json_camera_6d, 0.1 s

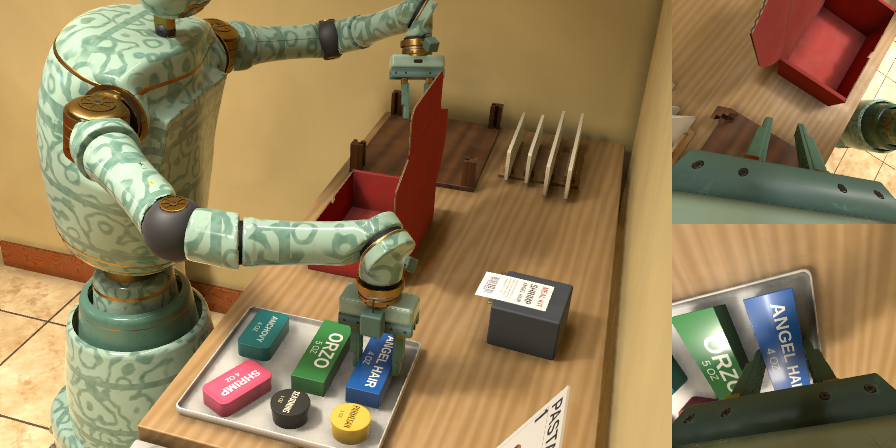R 62 209 1270, -1 87 49, 95 16 -28, 50. L 169 -232 1762, -1 100 7, -100 0 -2, 32. Base. Camera 832, 2 -87 -49
{"right": {"position": [0.062, 0.209, 1.270], "rotation": [0.320, -0.460, 0.828, 0.947, 0.163, -0.276], "gripper": 0.050}, "left": {"position": [0.169, -0.232, 1.762], "rotation": [0.022, 0.067, -0.997, -1.000, -0.005, -0.023], "gripper": 0.032}, "base": [0.000, 0.000, 0.000]}

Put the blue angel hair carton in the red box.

{"right": {"position": [0.063, 0.182, 1.255], "rotation": [0.320, -0.459, 0.829, 0.947, 0.162, -0.276], "gripper": 0.041}, "left": {"position": [0.169, -0.233, 1.762], "rotation": [0.022, 0.067, -0.998, -1.000, -0.004, -0.023], "gripper": 0.032}, "base": [0.000, 0.000, 0.000]}
